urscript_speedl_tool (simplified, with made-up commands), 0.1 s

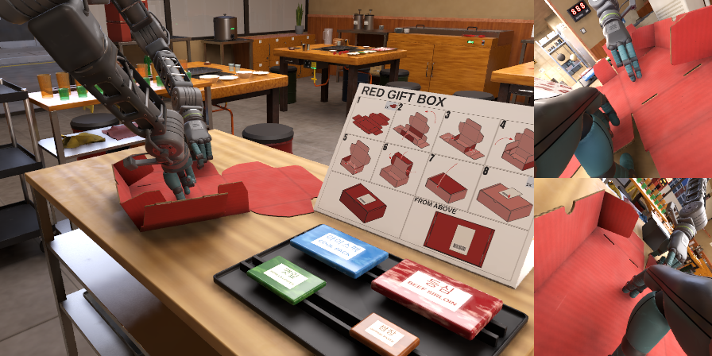R -191 428 940, 22 97 8, -24 -2 97, 96, tips 15 -14 122, 23 106 124, 6 107 125, -10 41 66. L -194 437 1166, 10 97 -21, -36 23 90, 28, tips 16 -17 107, 16 -77 107, 6 -44 74, -10 -40 66. Base. Camera 1262, 0 37 93, 100 1 0

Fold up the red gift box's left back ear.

right: speedl(in_tool([0.000, 0.000, 0.000, 0.00, 0.00, 0.00]), a=5)
right: rq_move(16)
right: set_thumb([-0.004, -0.010, -0.007])
right: set_index([0.000, 0.000, 0.000])
right: set_middle([0.000, 0.000, 0.000])
right: set_ring([0.000, 0.000, 0.000])
left: speedl(in_tool([0.004, -0.133, -0.097, 0.00, 0.00, 0.00]), a=5)
left: rq_move(181)
left: set_thumb([0.000, 0.000, 0.000])
left: set_index([0.000, 0.000, 0.000])
left: set_middle([0.000, 0.000, 0.000])
left: set_ring([0.000, 0.000, 0.000])
set_base([0.000, 0.000, 0.00])
